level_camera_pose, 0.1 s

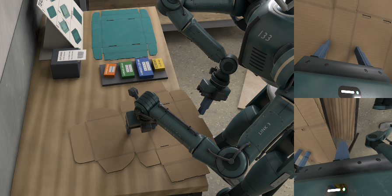R 190 978 1092, -41 89 -18, 86 45 25, 0. L -36 952 977, -12 90 43, 97 0 26, 79. Base. Camera 970, -1 64 77, 100 2 0
R548744523459589482586545525000 L491738494488590543597500526079 B500500500

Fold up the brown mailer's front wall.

R543744524460590481586544527000 L492740494489590542597500525080
